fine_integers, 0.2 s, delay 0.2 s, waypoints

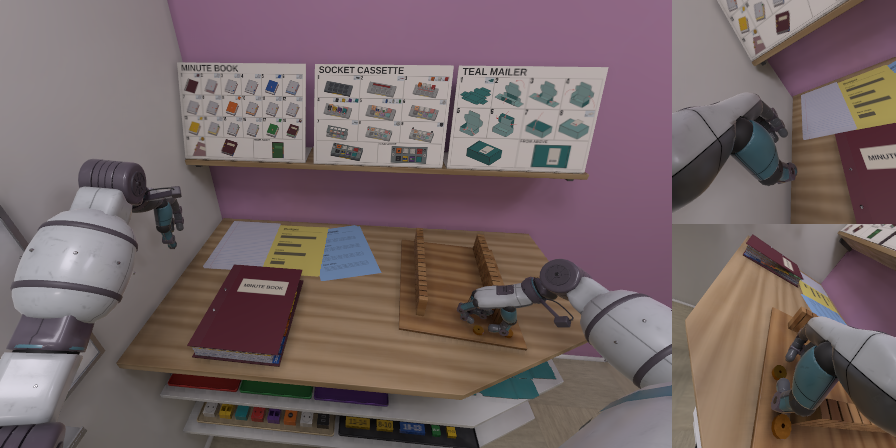R 431 -637 30, 5 4 -100, 79 61 6, 20, tips 24 30 133, 25 87 135, 8 54 93. L 896 65 269, 5 -2 -100, -98 20 -6, 52, tips 21 -22 153, 30 -94 154, 6 -94 154. Base. Head -26 34. Camera 122 -39 737, 75 -36 -56, -44 -90 0
43130,-63688,3023,13659,27961,904,1993,2415,3001,13294,2524,8666,13490,811,5403,9284,89598,6496,26885,-19706,24063,-744,5173,2144,-2210,15315,2967,-9401,15435,553,-9447,15405,0,0,0,-4525,5925

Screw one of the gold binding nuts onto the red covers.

43142,-63768,2901,13708,27935,848,2039,2411,2968,13280,2482,8750,13502,808,5409,9287,89612,6497,26967,-19686,24060,-744,5203,2115,-2205,15312,2964,-9405,15432,578,-9414,15447,0,7,8,-4515,5929
